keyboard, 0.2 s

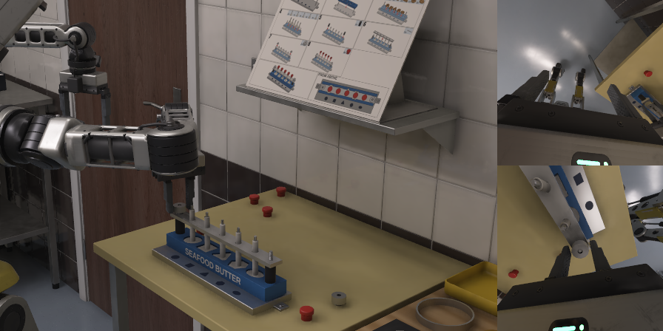R -154 645 1614, 0 100 0, -90 0 -43, 37. L -405 509 1856, 0 100 0, 91 0 -42, 110. Base. Camera 757, 0 32 95, 100 0 0

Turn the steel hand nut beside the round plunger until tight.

R> q9
